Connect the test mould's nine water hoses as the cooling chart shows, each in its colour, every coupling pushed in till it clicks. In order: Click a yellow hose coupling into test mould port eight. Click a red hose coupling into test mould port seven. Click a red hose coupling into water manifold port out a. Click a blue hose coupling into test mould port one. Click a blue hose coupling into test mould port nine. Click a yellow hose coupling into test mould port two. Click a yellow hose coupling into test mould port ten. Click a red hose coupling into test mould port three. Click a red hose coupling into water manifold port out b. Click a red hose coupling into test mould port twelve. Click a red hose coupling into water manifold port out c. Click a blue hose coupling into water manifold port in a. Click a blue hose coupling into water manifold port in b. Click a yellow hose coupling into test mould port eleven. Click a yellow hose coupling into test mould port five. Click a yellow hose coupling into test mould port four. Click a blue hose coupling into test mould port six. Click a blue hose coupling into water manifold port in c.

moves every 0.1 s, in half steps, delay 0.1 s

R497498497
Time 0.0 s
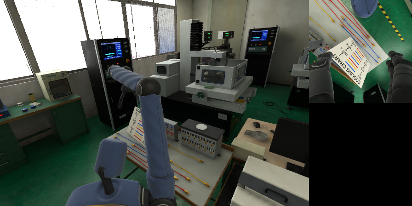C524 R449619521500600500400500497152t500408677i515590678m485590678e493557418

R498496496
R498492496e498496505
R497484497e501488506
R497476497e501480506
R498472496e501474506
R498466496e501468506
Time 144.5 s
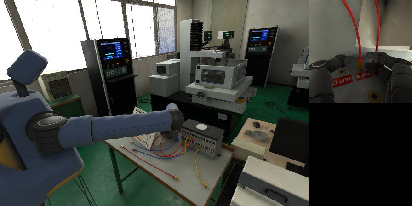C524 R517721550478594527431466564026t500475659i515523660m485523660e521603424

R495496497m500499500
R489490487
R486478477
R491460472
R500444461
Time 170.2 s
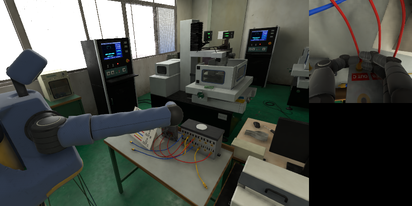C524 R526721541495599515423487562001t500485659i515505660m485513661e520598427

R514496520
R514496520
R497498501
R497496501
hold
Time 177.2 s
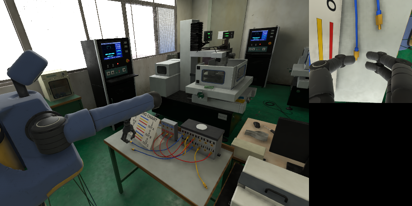C524 R429726546500600501434500425025t500475659i515523660m485524660e493594473

R522532490
R508524495
R492512493500498500500
R484502488500494500500
R483498485500492500500
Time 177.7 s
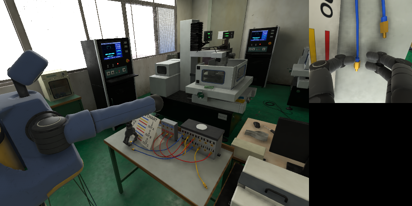C524 R432733543500600500434500425025t500475659i515523660m485524660e496598470

R485500486500492500500
R491502492
R495504497
hold
hold
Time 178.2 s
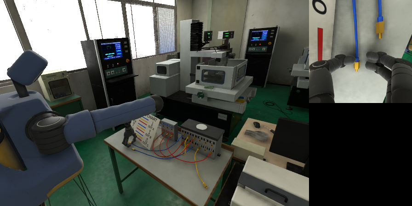C524 R430734541499600500438500422025t500475659i515523660m485524660e496599470

R497498501
hold
hold
Rt500507500i500495500m500495500
hold
Ri500495500m500494500
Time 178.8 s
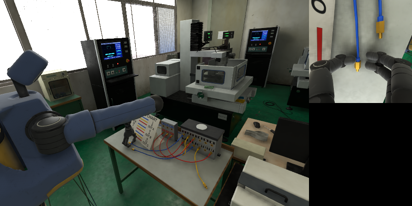C524 R430734541499600500438500422020t500479659i515521660m485521661e496599470

Rt500503500i500495500m500494500
Rt500502500i500495500m500494500
Rt500503500i500495500m500494500
Rt500498499i500495499m500499499
Ri500495500
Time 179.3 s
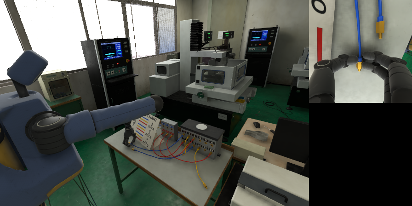C524 R430734541499600500438500422009t500483660i515514660m485515661e496599470

Rt500498499i500495500
Ri500495500
Rt500504499i500499499m500498499
Rt500509496i500496496m500493497
Rt500513494i500493495m500490496
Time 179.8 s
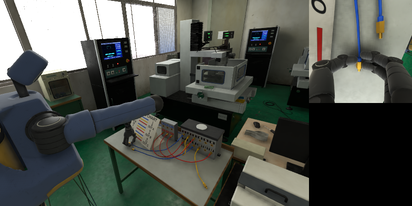C524 R430734541499600500438500422007t500482658i515509660m485514660e496599470

hold
R498492499t500512493i500492496m500489495
R498480499t500513492i500492496m500488495
R499462497t500514492i500492496e504470498
R504442493497504501500m500487495
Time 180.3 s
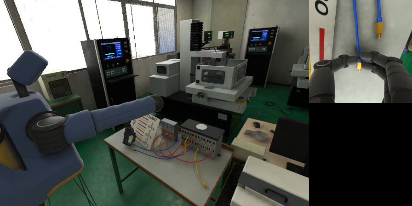C524 R430732541499600501438500422004t500484659i515507659m485514660e496598470

R519428481495510504500t500515491i500491495m500487494
R539422465491518507500t500516490m500486493
R560428450488526512500i500490494
R574444439486530515500
R582460430484534519500
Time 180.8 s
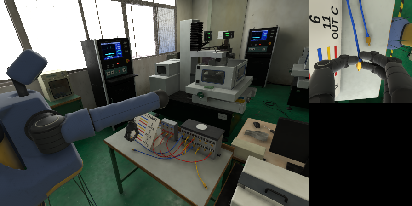C524 R440714532493600495427492432003t500484660i515506659m485514660e504587459

R583468428485536521500
R583470428487540522500
R583472428486542524500e550502381
R582472430487542525500e544502380
R580472434492542525500e541512370
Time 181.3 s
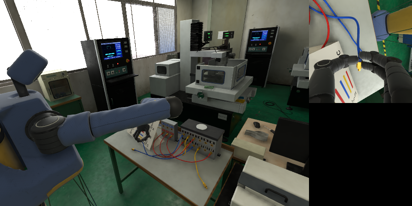C524 R462706514471595490412469463003t500484660i515506659m485514660e520587429

R578472432493542526500e534518366
R576474431495542527500e526522364
R576472436497542528500e518524366
R580474441500542528500e512520372
R585474460502542527500e502520387
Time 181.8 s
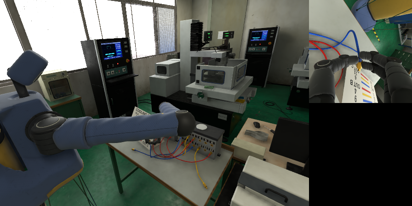C524 R482698497447585503415447499003t500484660i515505659m485514660e528591393

R592478487503542525500
R591484520505542526500
R585486553508542526500
R575494573510540522500
R569494583513540522500
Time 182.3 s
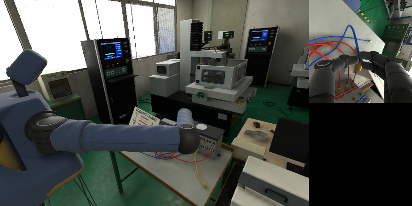C524 R506694501434569529435428525003t500484660i515505659m485514660e528598374

R556500590514538520500
R540508596513534517500e490560520
R515516603512530514500e490566532
R492524607513528510500e489572533
R473528607510522506500e488566544
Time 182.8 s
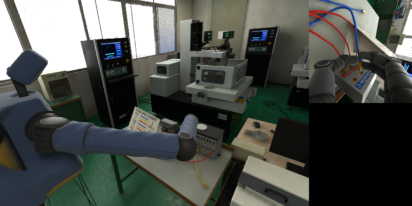C524 R518696526436554554457416534003t500484660i515505659m485514660e526612379

R462528606
R451518597
R440510581
R442502558
R455498536
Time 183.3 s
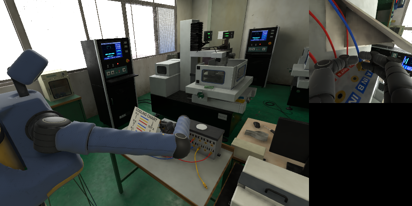C524 R507701550438551560461414534002t500484660i515505658m485514660e523623394

R474496520
R488496509
hold
hold
hold
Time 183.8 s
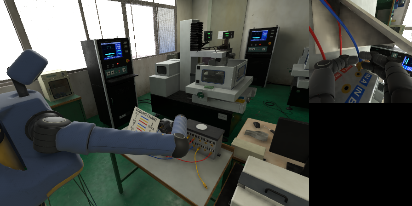C524 R503701554439551560461414534002t500484660i515505658m485514660e522625397

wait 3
R501498503
R504500505499502502500
R506500506
R501498505
R501496505498502499500
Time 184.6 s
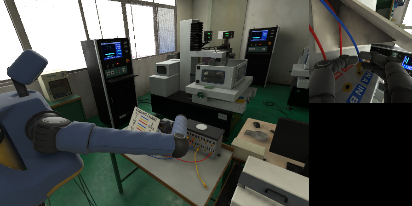C524 R504702555439551561462414534002t500484660i515505658m485514660e522625398

R501496505
R502496504
R501496503
R501498505
R502498508
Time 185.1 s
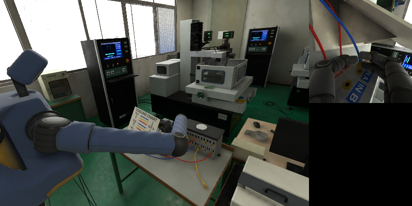C524 R505702556440552561462414535002t500484660i515505658m485514660e522625400

R504498509
R505496508
R507496509
R507496511503504499500
R506498513
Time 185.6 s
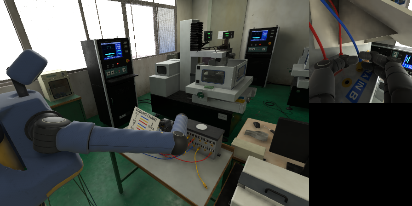C524 R507702558440552561462414535002t500484660i515505658m485514660e522625402

R509498512501504498500
R511496516501502498500
R515496518
R513496517
R515496521
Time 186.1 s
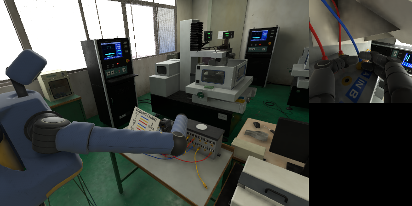C524 R508702559441551563463414535002t500484660i515504658m485514660e521626403

R497498501
hold
hold
hold
hold
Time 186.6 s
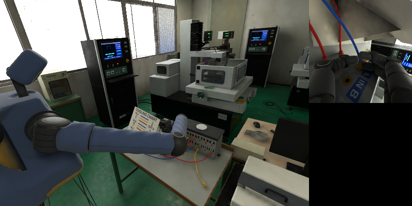C524 R508702559441551563463414535002t500484660i515504658m485514660e521626402

hold
R496496500
R495496497
R493496496
hold
hold
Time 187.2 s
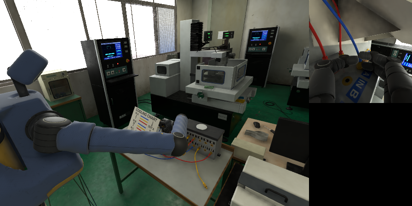C524 R507702559442551563462414535002t500484660i515504658m485514660e522626401

hold
R494496499
R497496498
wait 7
Ri500492496
Rt500509494i500499499m500492496
Rt500498499i500511501m500502499
Rt500492499i500517502m500508500
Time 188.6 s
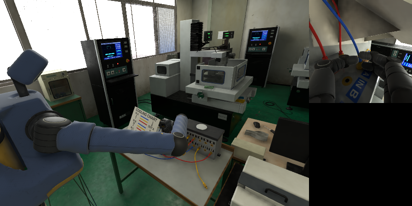C524 R507702559441551563463414535002t500484660i515505658m485514660e521626401

R497496501t500491499i500517501m500510500
Rt500492499i500511501
Rt500497500i500504500m500503500
hold
R498496496
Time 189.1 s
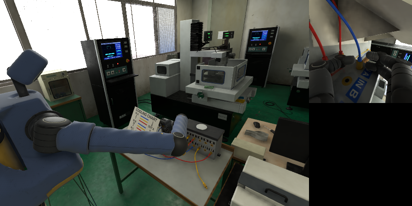C524 R507702559441551563463414535026t500475658i515523660m485523660e521626401

R497492486
R499486474
R513474463
R528464454
R544456438
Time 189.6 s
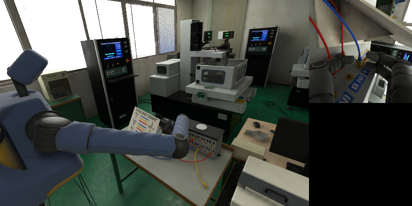C524 R510698553442551563462414535025t500475659i515523660m485523660e523625396

R549454422500498500500
R548456408497494498500
R538464402494486494500e511444458
R529468398490474489500e515426490
R512476398486462485500e514410520
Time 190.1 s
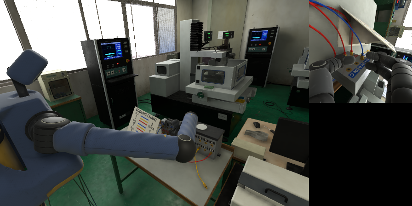C524 R522689530440554558458416534025t500475659i515523660m485523660e526615380

R482490410484454481500e511410544
R452506420483450478500e508418556
R432516434484448476500
R426518444488446474500
R423522454489446472500
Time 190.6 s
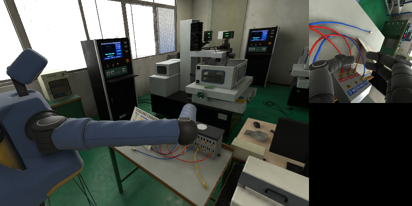C524 R514690508435571526432430521025t500475659i515523660m485523660e528595384

R422522463491448472500
R420522471494448471500
R418524481497448470500e494458569
R415524493499448471500e490462578
R414522504503448472500
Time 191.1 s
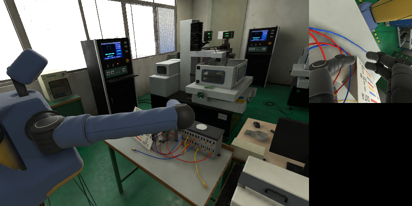C524 R494697499451587497414451487025t500475659i515523660m485523660e527584397

R415522514505448473500
R415522521507450474500
R413522532511452474500
R413522536514452476500
R409524539516450477500e474492587
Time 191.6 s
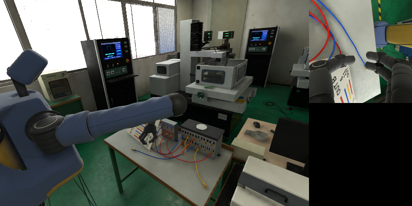C524 R473704504478597487420474446025t500475659i515523660m485523660e523579418

R405526541517452480500e467498590
R403532542520454482500e465508586
R406544539518458485500e466524580
R421554534516468489500e473536565
R441566525511480493500e476552551
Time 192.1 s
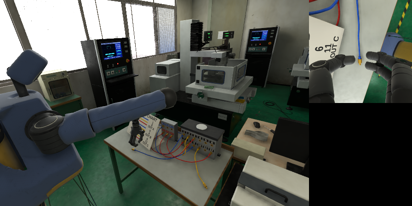C524 R450714515498600496447496415025t500475659i515523660m485523660e514579442

R467556513507490497500
R486540503
R497520498
hold
hold
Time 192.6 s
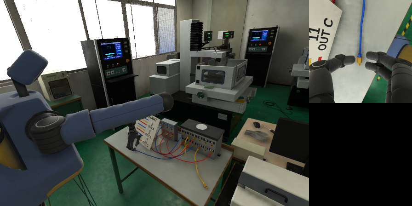C524 R444725518500600500453500412025t500475659i515523660m485523660e510588450

R497496501
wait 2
R497500501
R497510501
R496520502
R496530502
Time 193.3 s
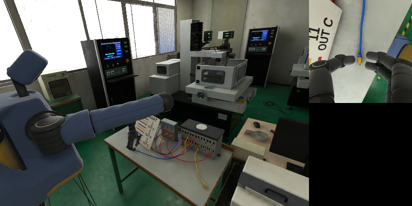C524 R444726518500600500453500412025t500475659i515523660m485523660e510589450

R496534502e497522505
R496528502
R496518500
R497510498
hold
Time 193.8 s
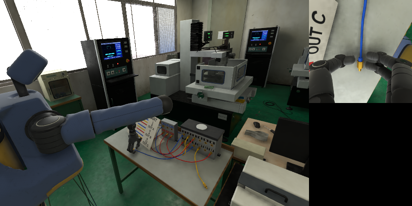C524 R444734518500600500453500412025t500475659i515523660m485523660e509594452

hold
hold
R497496501500498500500
Rt500506500i500496500m500496500
Rt500507500i500495500m500495500
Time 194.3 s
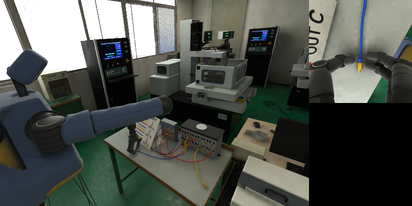C524 R444734518500600500454500411025t500475659i515523660m485523660e509594452

Rm500495500
Rt500504500i500495500m500495500
Ri500495500m500495500
Rt500503500i500495500m500495500
Rt500503500i500495500m500495500
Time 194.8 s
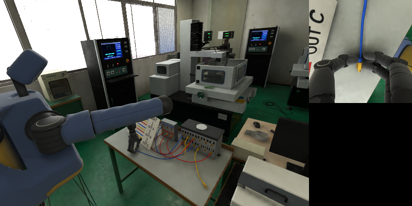C524 R444734518500600500454500411010t500483659i515515660m485516660e509594452

Rt500499499i500495500m500500499
Ri500495500m500501499
Ri500495500
Ri500495500
Ri500495500
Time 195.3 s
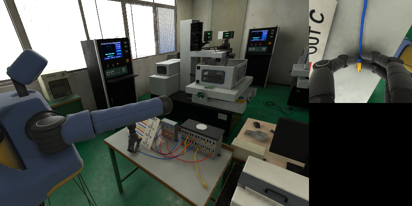C524 R444734518500600500454500411007t500482658i515509660m485515660e509594452

Ri500495500
Rt500504499i500498499m500498500
R497496501m500497499
R498486499i500499498
R498472499500502500500t500504499i500498498
